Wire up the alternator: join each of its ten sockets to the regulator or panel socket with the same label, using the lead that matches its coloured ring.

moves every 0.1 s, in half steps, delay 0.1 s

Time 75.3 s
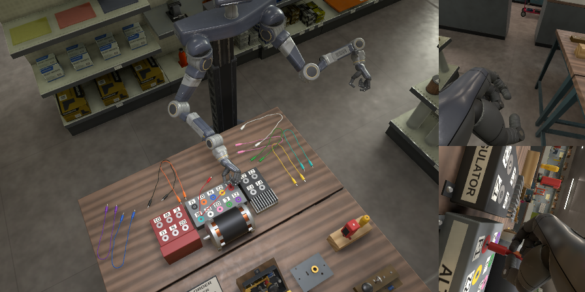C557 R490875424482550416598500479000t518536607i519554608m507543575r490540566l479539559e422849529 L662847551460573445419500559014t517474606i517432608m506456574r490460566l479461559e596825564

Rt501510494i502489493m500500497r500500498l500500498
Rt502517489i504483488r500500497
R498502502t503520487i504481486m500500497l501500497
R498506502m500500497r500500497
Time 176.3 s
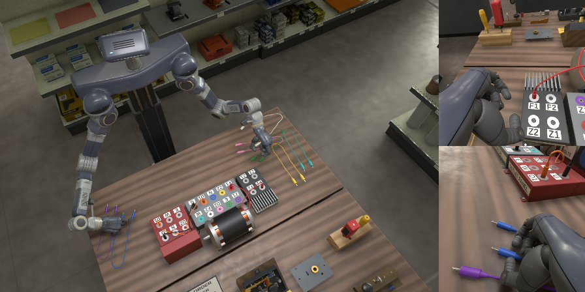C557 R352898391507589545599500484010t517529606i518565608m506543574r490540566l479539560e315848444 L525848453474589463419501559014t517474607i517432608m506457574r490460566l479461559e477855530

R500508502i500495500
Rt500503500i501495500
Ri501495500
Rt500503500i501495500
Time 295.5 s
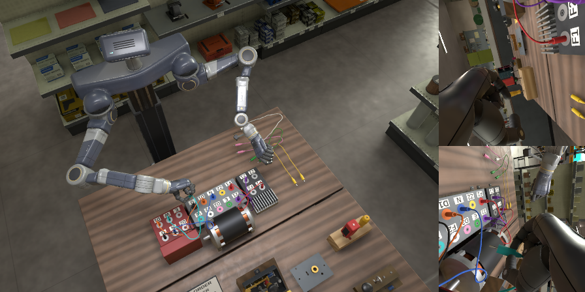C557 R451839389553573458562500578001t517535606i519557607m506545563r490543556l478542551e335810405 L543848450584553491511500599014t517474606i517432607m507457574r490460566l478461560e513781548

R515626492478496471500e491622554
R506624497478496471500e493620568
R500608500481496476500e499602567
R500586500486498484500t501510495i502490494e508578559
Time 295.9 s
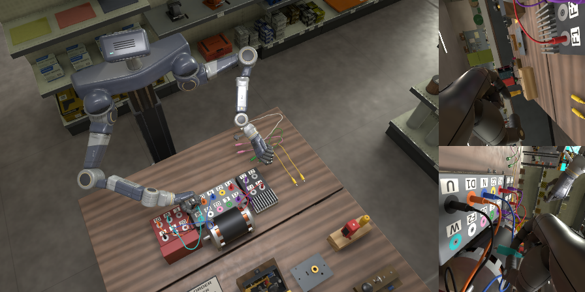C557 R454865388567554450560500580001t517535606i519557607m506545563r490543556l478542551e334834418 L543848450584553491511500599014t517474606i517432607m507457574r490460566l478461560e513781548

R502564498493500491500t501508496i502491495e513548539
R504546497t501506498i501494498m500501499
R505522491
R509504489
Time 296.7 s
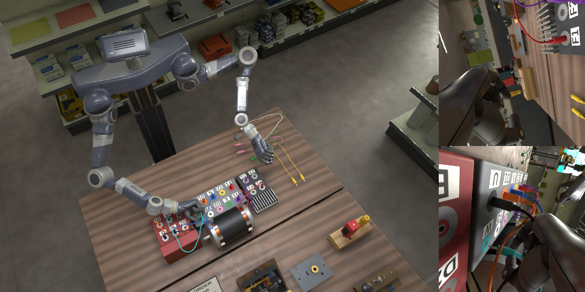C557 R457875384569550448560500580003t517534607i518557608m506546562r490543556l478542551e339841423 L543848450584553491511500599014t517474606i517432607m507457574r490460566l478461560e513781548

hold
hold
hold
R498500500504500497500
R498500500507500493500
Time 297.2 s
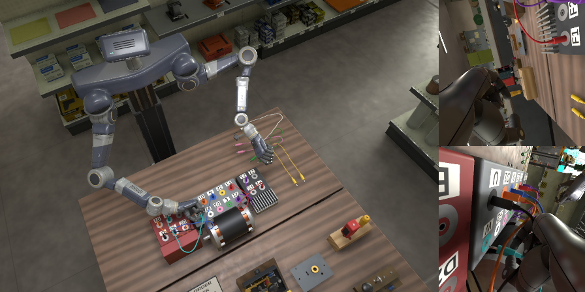C557 R457875384569550448560500580003t517534607i518557608m506546562r490543556l478542551e339841423 L543848450584553491511500599014t517474606i517432607m507457574r490460566l478461560e513781548

R496502503509502493500
R496502503509502493500
R496500501505500495500
hold
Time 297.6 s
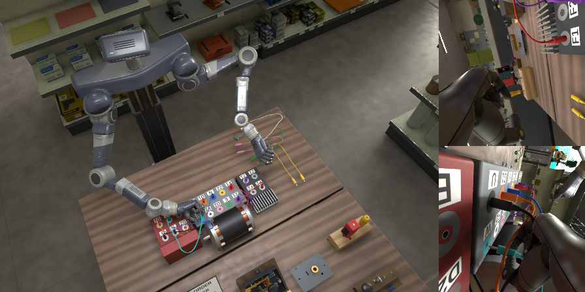C557 R457876384572550451560491579003t517534607i518557608m506546562r490543556l478542551e340843426 L543848450584553491511500599014t517474606i517432607m507457574r490460566l478461560e513781548

hold
R500500502500500500500
hold
R498504500
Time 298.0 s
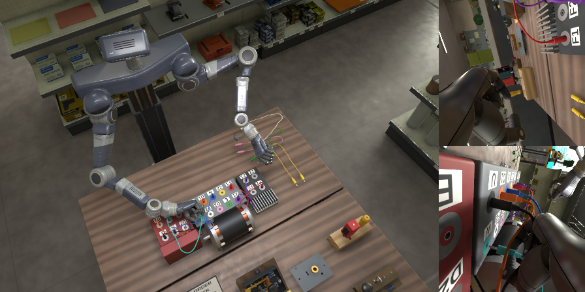C557 R457876384572550451560491579003t517534607i518557608m506546562r490543556l478542551e340843426 L543848450584553491511500599014t517474606i517432607m507457574r490460566l478461560e513781548

R498508500
R498512502
R496512503
R496510503t501508496i501492496m500499501
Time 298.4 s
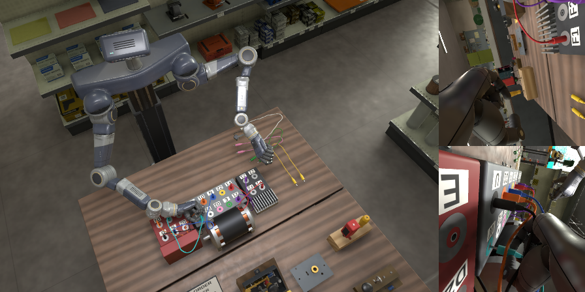C557 R457878384572550451560491579003t517534607i518557608m506546562r490543556l478542551e341844426 L543848450584553491511500599014t517474606i517432607m507457574r490460566l478461560e513781548

Rt502509496i502491495
Rt502511495i502490494
Rt502512494i502489493
Rt502515492i503486491
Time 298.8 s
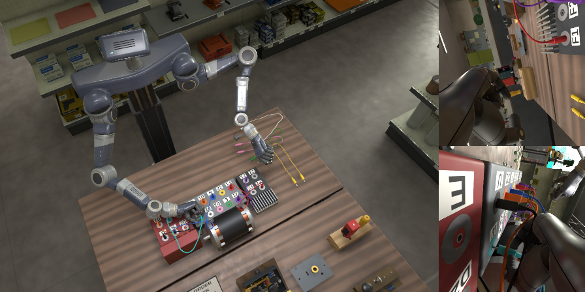C557 R457878384572550452560491579002t517534606i518557608m506545563r490543556l478542551e341844426 L543848450584553491511500599014t517474606i517432607m507457574r490460566l478461560e513781548

R495504507498500500500t503520488i504481487
R491504509496500501500t503521487
R493504509496500501500
R495506505
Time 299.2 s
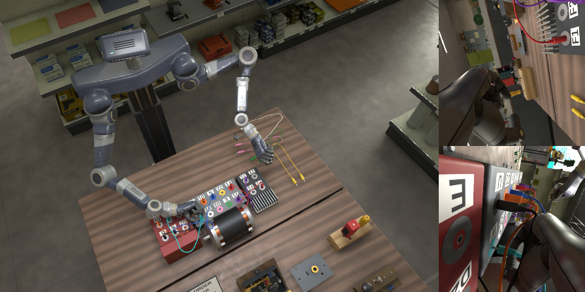C557 R456878385571550451560492579001t516535606i519557608m506545563r490543556l478542551e340844427 L543848450584553491511500599014t517474606i517432607m507457574r490460566l478461560e513781548

R494512503
R494516503
hold
R495514505
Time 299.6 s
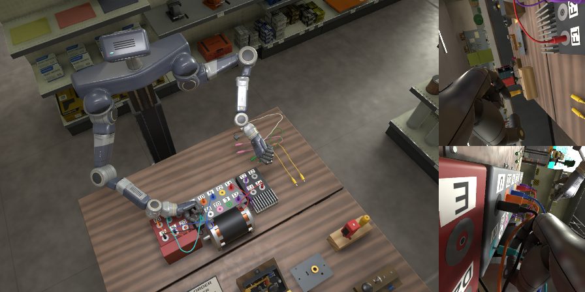C557 R456879385571550451560492579000t516535606i519557608m506545563r490543556l478542551e340845427 L543848450584553491511501599014t517474606i517432607m507457574r490460566l478461560e513781548

Re498500500
hold
hold
R496506503i504480486
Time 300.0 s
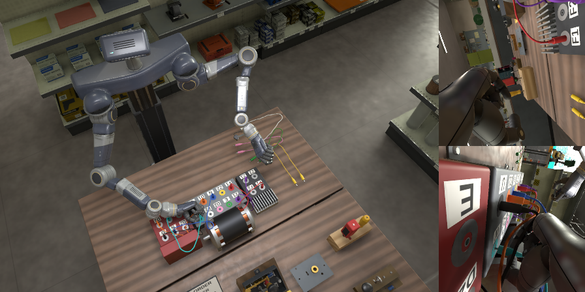C557 R456879385571551451560492579000t516535606i519557608m506545563r490543556l478542551e340844426 L543848450584553491511500599014t517474606i517432607m507457574r490460566l478461560e513781548

R498504502t503515492i503486491m500500502r500499502l500499501
R498502502t502503499i500498497m500499507r500499504l501498505
R499498504496500501500t501496500i499506499m500499507r500498508l501497506
R499484504490500503500t501494501i499508500l501498506
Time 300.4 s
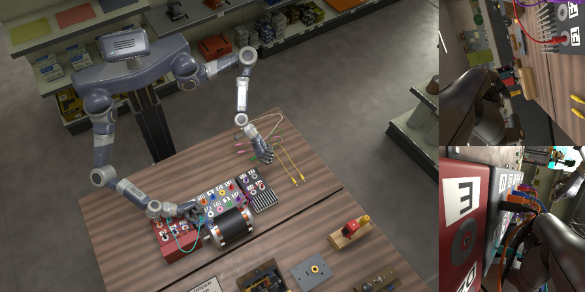C557 R456879384571551451560492579001t517535606i518558608m506544567r490542559l478540554e340844426 L543848450584553491511500599014t517474606i517432607m507457574r490460566l478461560e513781548

R499472504487500506500t500494501i499507500m500500502r500499505
R498478502489502506500t500497500i499505500m500500502
R496490501m500500502r500500502l500500502
R496496501i500501500m500500504
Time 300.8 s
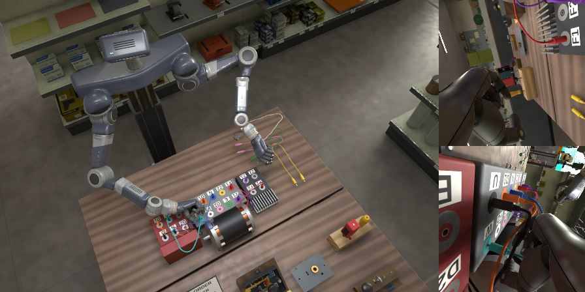C557 R456875385569551448561500579011t517529607i517566607m506543571r490540565l479539558e338841423 L543848450584553491511500599014t517474606i517432607m507457574r490460566l478461560e513781548

Ri500499501m500500503
Ri500498500
Rt500505500i500495500
R500500500i501495500
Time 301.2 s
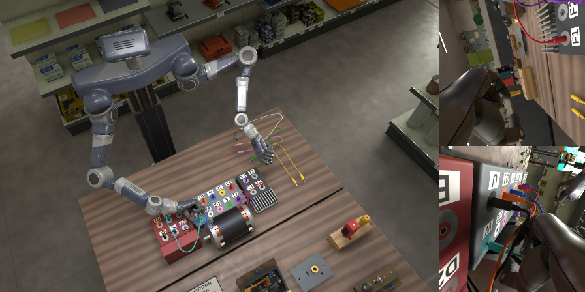C557 R456875385569550447561500579009t517530606i517565608m506543574r490540566l478539560e338841424 L543848450584553491511500599014t517474606i517432607m507457574r490460566l478461560e513781548

Ri501495500
Ri501495500
Ri500495500
Rt500501500i500495500
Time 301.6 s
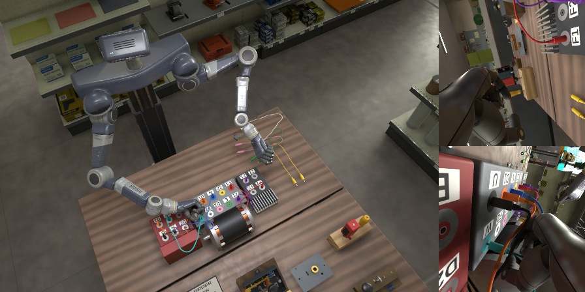C557 R456875384569550448561500579002t517534606i518558608m506543574r490540566l478539560e338841424 L543848450584553491511500599014t517474606i517432607m507457574r490460566l478461560e513781548

R498500500t500502500i500495500
Rt500503500i501495500
Rt500503500i501495499
Rt500501499i500498499
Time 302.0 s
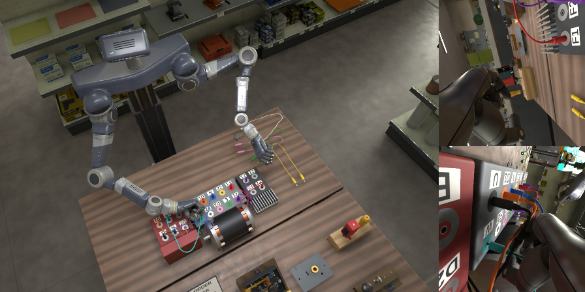C557 R456875384569550448561500579000t517536607i519554609m506543574r490540566l478539560e338841424 L543848450584553491511500599014t517474606i517432607m507457574r490460566l478461560e513781548

R496502501t501509494i502490493m500500498r500500498l501501498
Rt502517489i503483488m500500497r500500497
R496506501t503520487i505481486m500500497l501500497
R496510501m500500497r500500497l501500497
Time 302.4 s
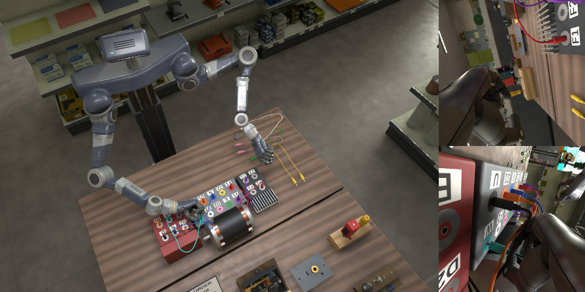C557 R456876384569550447561500579000t517537605i519553608m506543571r490540563l479539557e338841424 L543848450584553491511500599014t517474606i517432607m507457574r490460566l478461560e513781548

R496514501500498500500m500500497r500500497
R494518499m500500497r500500497l501500498 L498500500
R494522499m500500497r500500497l500500498
R494526499
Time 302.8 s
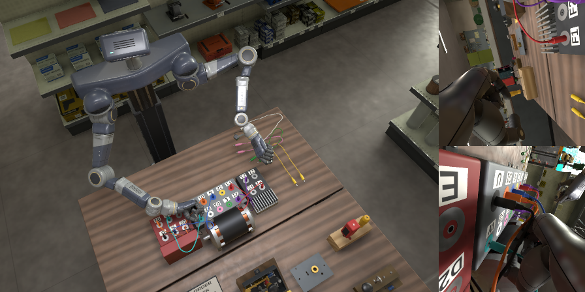C557 R456876384570549448560499580000t517538605i519553608m506544568r490540560l479539555e339842425 L543848450584553491511501599014t517474606i517432607m507457574r490460566l478461560e513781548

R494528499m500500497r500501497l500500498
R493528495
R491530495i505480486m500500497r500501498l500501498
hold
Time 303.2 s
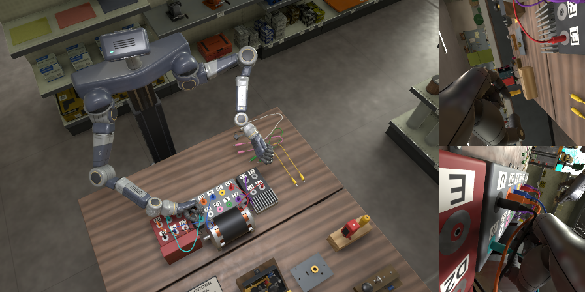C557 R456877384570549448560499580000t516538605i519554608m506544565r490541558l479540553e340843425 L543848450584553491511501599014t517474606i517432607m507457574r490460566l478461560e513781548

hold
Rt504518489m500501499r500501499l500501499 Le499508506
Le497534519
Le492564529
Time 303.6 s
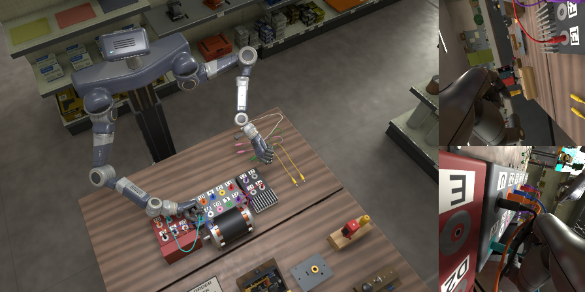C557 R456877384570549448560499580000t516539605i519554608m506544563r490542556l478541551e340843425 L543848450584553491511501599014t517474606i517432607m507457574r490460566l478461560e513785549

Rr499501499e500504502 Le487582536
Le480588533
Le475588526
Le472586518
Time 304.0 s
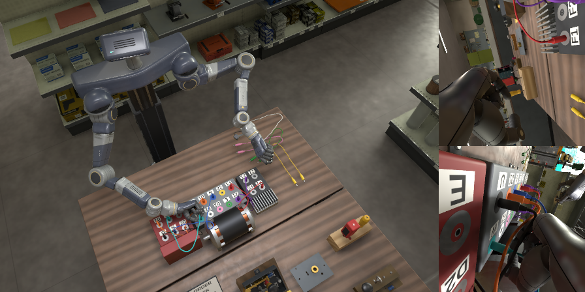C557 R456877384570549448560499580000t516539605i519554608m506545563r489543556l478541551e339842424 L543848450584553491511501599014t517474606i517432607m507457574r490460566l478461560e509803556

Le469584512
Le464586505
Le460586500
Le456584492
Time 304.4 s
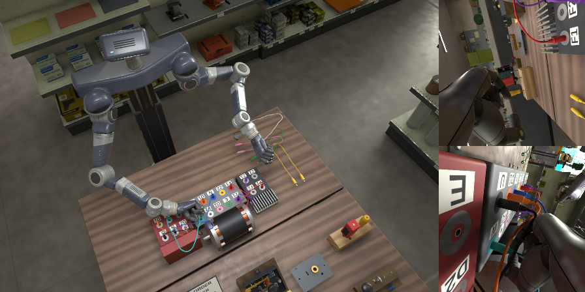C557 R456877384570549448560499580000t516539605i519554608m506545563r489543556l478541551e339842424 L543848450584553491511501599014t517474606i517432607m507457574r490460566l478461560e501822558

Le451582485
Le449580479
Le445576471
Le445570465
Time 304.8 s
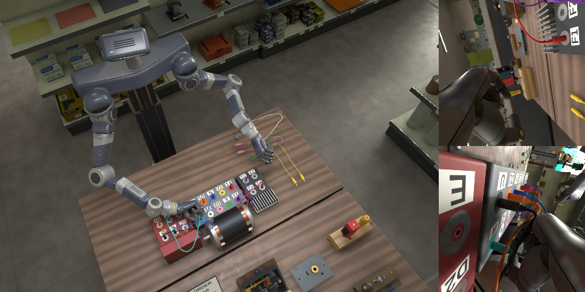C557 R456877384570549448560499580000t516539605i519554608m506545563r489543556l478541551e339842424 L543848450584553491511501599014t517474606i517432607m507457574r490460566l478461560e490839553

Le444564459
Le443558455
Le447548455
Le465528469
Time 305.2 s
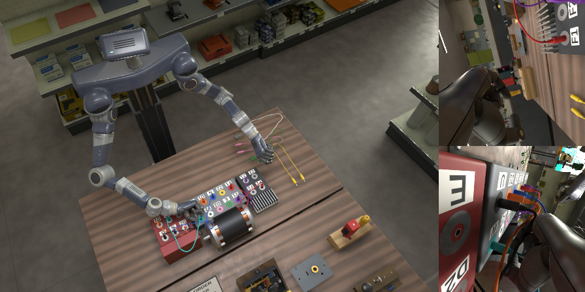C557 R456877384570550448560499580000t516539605i519554608m506545563r489543556l478541551e339842424 L543848450584553490511501599014t517474606i517432607m507457574r490460566l478461560e478852545

hold
hold
R496510499 L497504508t500499500i500501500
R498494502 L495508521502498500500t500497499i500503499m500500499l501500499
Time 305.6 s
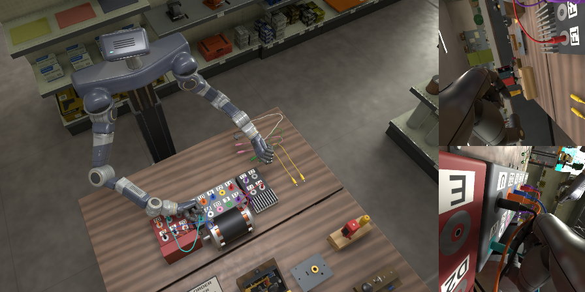C557 R456877384569550448560499580000t516538605i519554608m506545563r489543556l478541551e339842424 L543849451584553491511501599014t517474606i517433607m507457574r490460566l478461560e475853544

R498490502t503512493i503487490m500500502r500499502l500499501 L491512534501490504500t500499500i500500501m499500500l501500500
R498490502t501500499i500502497m500500503r501498507l501499503 L489516548499478508500t500496499i500504499m500500499r500500499l500500499
R496490503t500491501i498513499m500498508r501498506l501498507 L490518560500466514500t500500501i500500501m500500501r500500501l500501500
R496488503t499488502i498515500m500499509l501499505 L491520564499458520500
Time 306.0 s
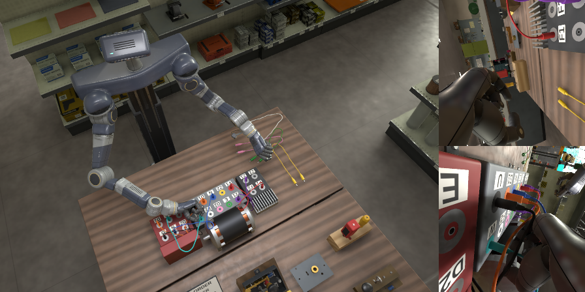C557 R456876384569550448560500580000t518536605i519557606m507544567r490541561l479540554e338842424 L542853461581558504495500600009t517471606i518435607m506457574r490460565l479461559e466858543

R496490503t499488503i498514501r500500502 L491520564496458527500r500500501
R498490502t500495500i500505500m500501504r500500502l500500502 L493522564493460533500t500501500
R493478507i500500501 L495522565489464538500l500499500
R484462514i500498500r500500502l500500502e475484491 L497524567485468540500
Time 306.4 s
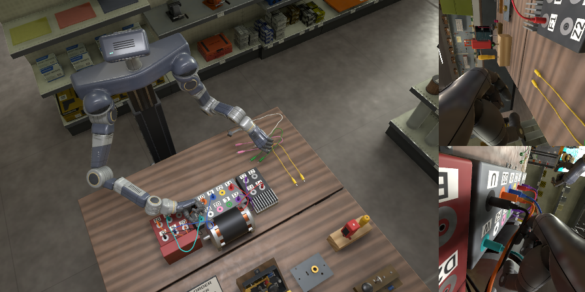C557 R455873385569550448560500580016t517526607i517569607m507544574r490540564l479539558e337841423 L540858475561576521466501594011t517472606i517434608m506457575r490460566l479461560e462859540

R472442518500504500500r500500502e460476487 L498526569483474541500m500500499
R460426520500506500500i500499500e450470489 L495530567480478543500
R442422516500508500500e435468497 L497534565478480544500
R422426507500510500500e424470509 L498540561476484542500
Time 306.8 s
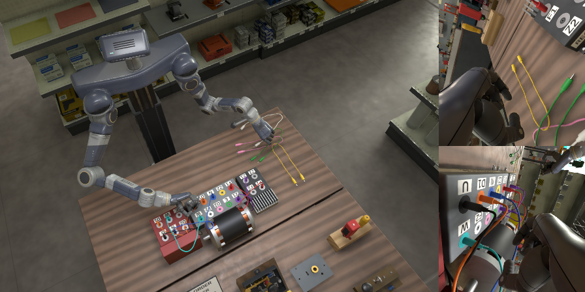C557 R447858388567550445564500577015t518526606i517568608m507544574r490540566l478539559e325834422 L538866490529594517450500586011t517472606i517434608m506457574r490460566l479461560e461859542

R406444491500512500500e423482525 L498548557474486542500e489506491
R396462478500512500500e425492541 L499552553472488542500e491506481
R392482467502512500500e434500550 L500558542470490543500
R391494461500512500500e443506554 L501564536470492543500
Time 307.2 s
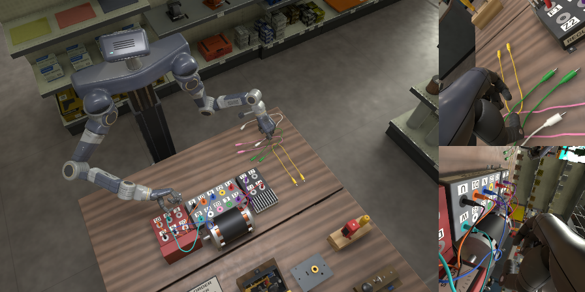C557 R425849384562550439570500571015t517526606i517568608m507544574r490540566l478539559e309832430 L537877500497600497442500581011t517472606i517434608m506457574r490460566l479461560e459860541

R393500458500512500500e451508555 L502564532469492541500
R393500458500512502500e459506554 L504556526471494538500
R391502459500512502500e466504549 L502544518476496532500
R393506460500512500500e470502547 L502532512481498523500
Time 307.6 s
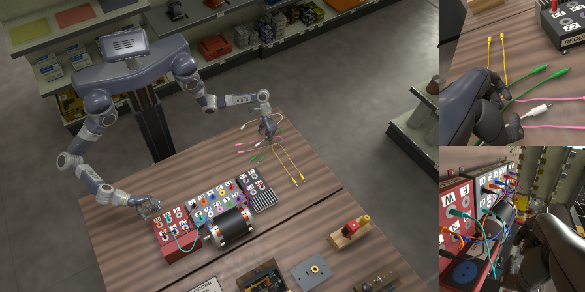C557 R401849375556550434577500564015t517526606i517568608m507544574r490540566l478539559e299833442 L537889504469592476438500579011t517472606i517434608m506457574r490460566l479461560e464858543

R402514463502512500500e479502539 L499516506490498512500
R417522469502512502500e486506532
R449532481500510502500e497510523
R477536491500506502500
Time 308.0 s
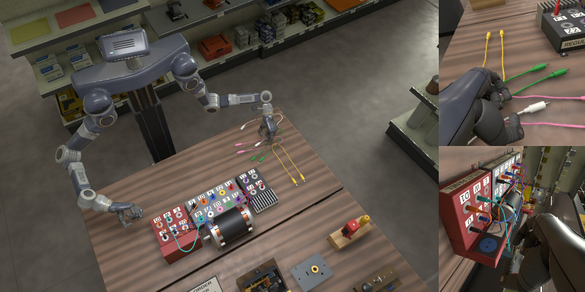C557 R383855368549551430582500557015t517526606i517568608m507544574r490540566l478539559e296835450 L536891505465589471438500578011t517472606i517434608m506457574r490460566l479461560e465858544

R494524499
R498508502500502500500 L500502502
hold
hold
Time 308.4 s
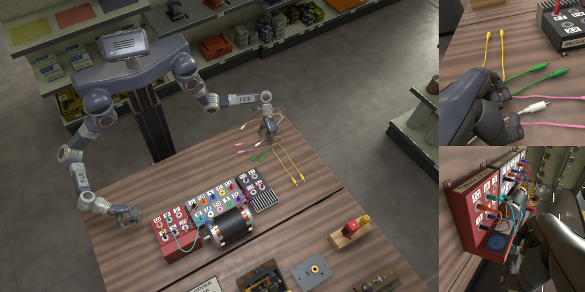C557 R383857368549551429583500556015t517526606i517568608m507544574r490540566l478539559e297836451 L537892505465589471438500578011t517472606i517434608m506457574r490460566l479461560e465858544

hold
hold
hold
L500500502
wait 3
L471504480500504500500t500499500i500501500
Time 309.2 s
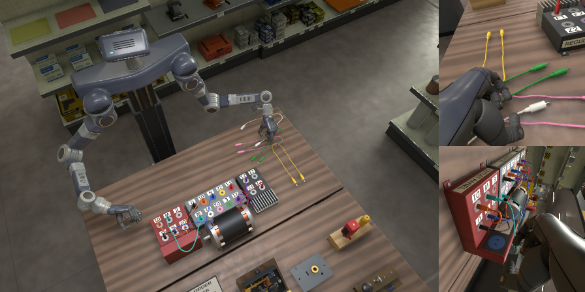C557 R383857368549551429583500556015t517526606i517568608m507544574r490540566l478539559e297836451 L537892505465589471438500578011t517472606i517434608m506457574r490460566l479461560e465858544

L446508463500506500500
L458518472500504500500
L485528492
L498532500
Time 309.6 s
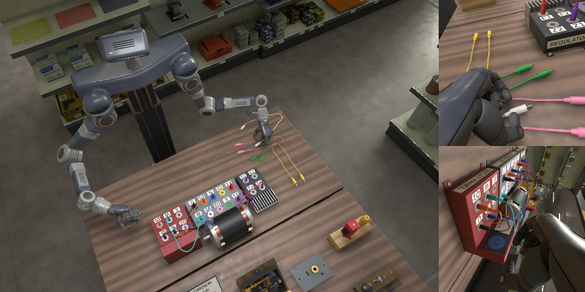C557 R383857368549551429583500556015t517526606i517568608m507544574r490540566l478539559e297836451 L529896499464589473440500580010t517471606i517435608m506457574r490460566l479461560e459860540

L500530502t500496500i500505500
L500520502i501505500
L500508502t500496500i501506500
L498504502i501506500
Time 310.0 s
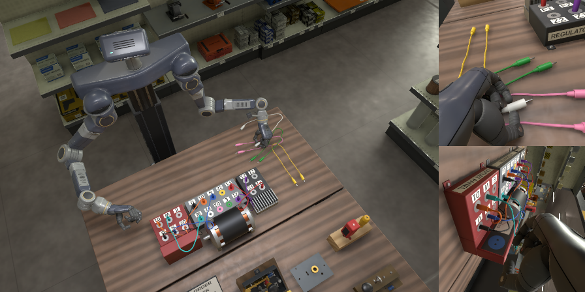C557 R383857368549551429583500556015t517526606i517568608m507544574r490540566l478539559e297836451 L529900499464589472440500580006t518469607i518439608m506457574r490460566l479461560e458860540

Li500506500
Lt500497500i501506500
Lt500498499i501504498r500500499
Lt500492496i501508495m500500498r500500497l500500498
